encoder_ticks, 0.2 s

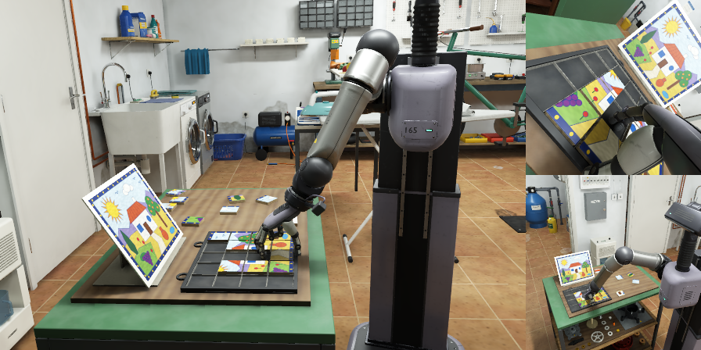R joints 121 -15 -20 104 -26 -15 103, 477 -279 832, -4 9 -100, 26 -96 -9, 63, tips 13 2 105, 20 77 105, 6 77 106, -8 35 50. Torso joints 770. Base. Camera 1337 -6 1266, -91 -32 -27, -33 94 -4
3421,1878,1820,3227,1751,1882,3223,63,13,2,105,20,77,105,6,77,106,-8,35,50,770,0,0,2048

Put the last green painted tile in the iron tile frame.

3421,1878,1820,3226,1751,1882,3223,63,13,2,105,20,78,105,6,78,106,-8,35,53,770,0,0,2048
